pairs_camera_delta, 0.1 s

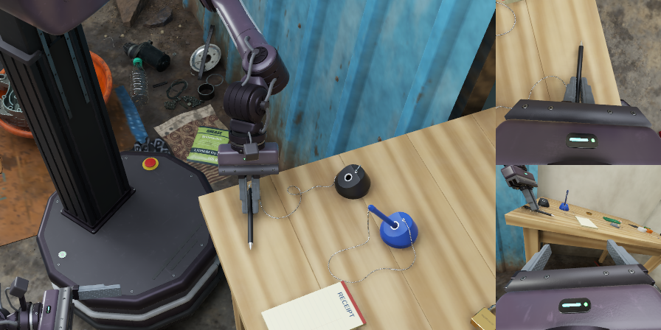R -232 257 1315, 99 -8 9, 12 52 -84, 110. L 5 78 1452, 3 93 38, -100 3 3, 9. Camera 1223, -5 -61 -79

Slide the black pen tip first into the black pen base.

R: position x=+0 y=+0 z=+0 rotation rx=-0.1 ry=+0.0 rz=+0.0 | L: position x=+2 y=-13 z=-15 rotation rx=-0.9 ry=-5.5 rz=-1.4 grip=-9
